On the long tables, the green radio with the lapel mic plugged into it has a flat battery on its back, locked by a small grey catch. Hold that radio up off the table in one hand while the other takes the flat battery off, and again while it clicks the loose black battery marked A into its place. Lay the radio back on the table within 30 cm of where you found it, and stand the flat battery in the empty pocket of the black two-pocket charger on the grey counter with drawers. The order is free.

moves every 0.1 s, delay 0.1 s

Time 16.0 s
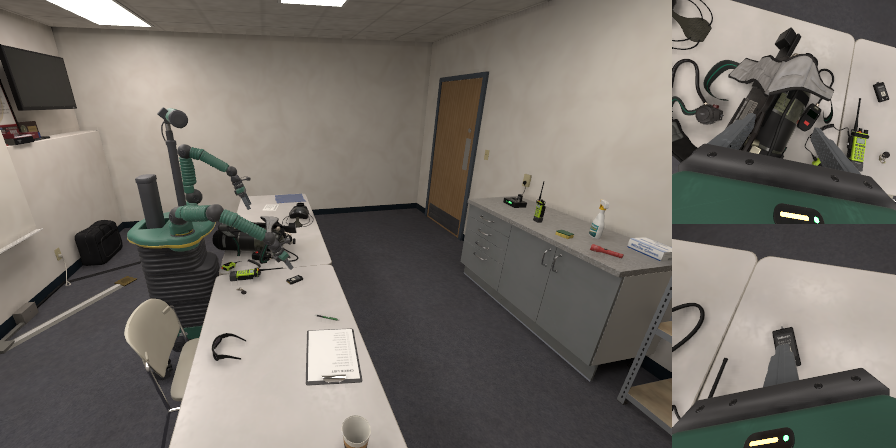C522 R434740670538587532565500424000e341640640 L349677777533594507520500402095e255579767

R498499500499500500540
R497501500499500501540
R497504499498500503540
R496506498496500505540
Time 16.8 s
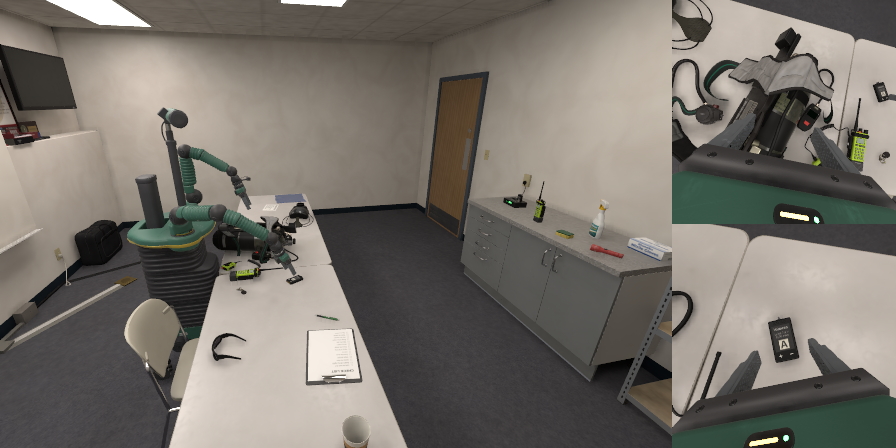C522 R432746669529592525565500424081e345642646 L348677778533594507520500402095e255579767

R501518502497500503500
R503523505
R505525506
R507525506
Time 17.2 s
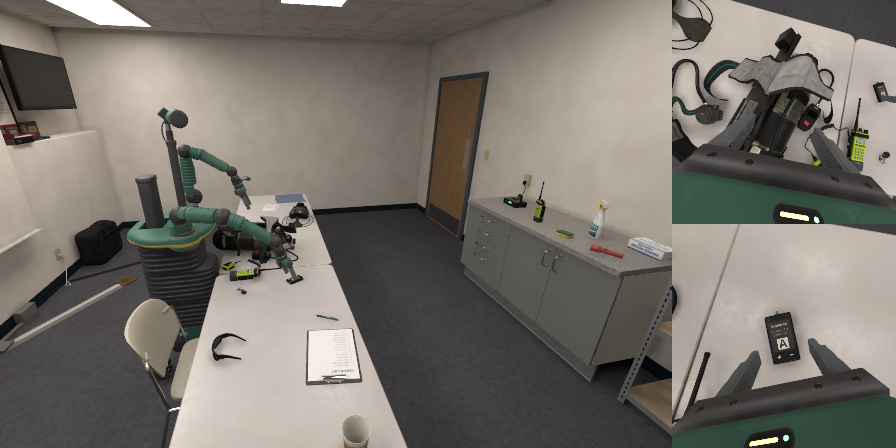C522 R433755670526594523565500424081e348651650 L348677777533594507520500402095e255579767

R506521506
R504515505
R502507504
R500502502
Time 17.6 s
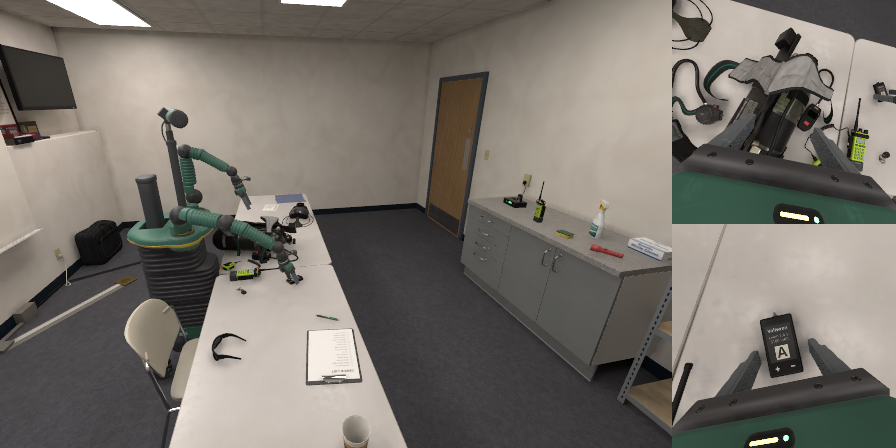C522 R436763672526594523565500424081e349660654 L349677777533594507520500402095e255579767

hold
R499499500500501500460
R499499500500501500460
R499499501499500500460
